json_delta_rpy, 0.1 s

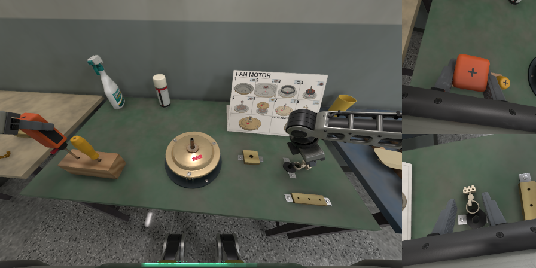R 376 -387 79, 1 -58 -81, -100 -1 -1, 44. L 381 450 232, 62 -6 -78, -11 -99 0, 42. Base. Head 0 49. Camera 118 0 497, 66 0 -75, 0 -100 0

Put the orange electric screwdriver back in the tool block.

{"left": {"position": {"x": -0.5, "y": 0.1, "z": -11.3}, "grip": 0.29}}
